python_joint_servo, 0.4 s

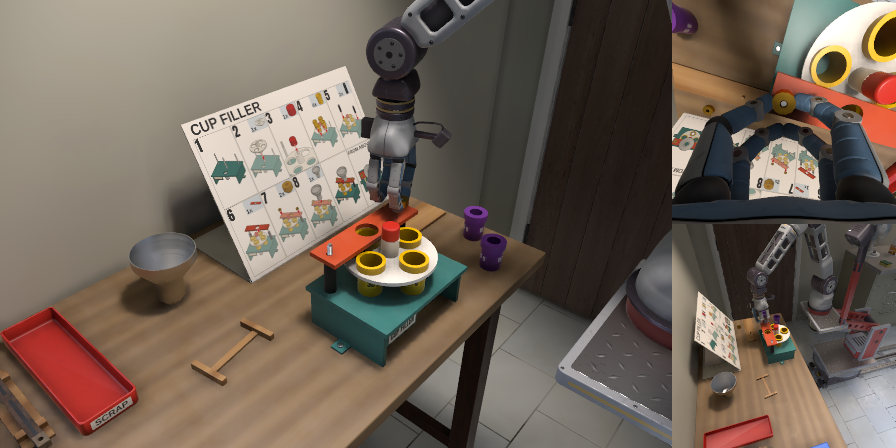R joints -19 18 115 0 47 -90, 740 156 163, 0 0 -100, -34 94 0, 18, tips 18 -17 146, 18 17 146, -18 5 142, -18 -6 143. Torso joints 374. Base. Camera 236 836 657, 57 -61 -55, -74 -68 -1
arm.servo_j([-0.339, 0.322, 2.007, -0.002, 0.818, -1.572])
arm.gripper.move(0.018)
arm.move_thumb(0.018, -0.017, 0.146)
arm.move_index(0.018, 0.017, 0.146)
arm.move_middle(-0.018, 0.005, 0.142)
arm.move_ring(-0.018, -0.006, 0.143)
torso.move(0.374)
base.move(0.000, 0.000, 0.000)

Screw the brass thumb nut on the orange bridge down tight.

arm.servo_j([-0.310, 0.308, 2.028, -0.004, 0.810, -0.655])
arm.gripper.move(0.003)
arm.move_thumb(0.018, -0.006, 0.143)
arm.move_index(0.018, 0.001, 0.141)
arm.move_middle(-0.018, 0.001, 0.141)
arm.move_ring(-0.018, -0.003, 0.141)
